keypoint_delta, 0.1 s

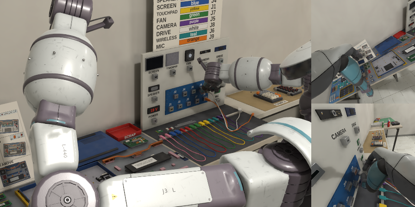R 259 759 2029, -39 77 51, 80 2 60, 4, tips 25 40 133, 27 72 136, 9 56 79. L -242 405 1096, 0 100 0, 63 0 -78, 119, tips 21 14 152, 30 -130 154, 6 -130 154. Base. Camera 887, 1 38 93, 100 -1 0

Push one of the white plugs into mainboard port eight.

R502503495496484517488484511t501505498i501495498m500499500 L501500500499499500499499500 B500500500
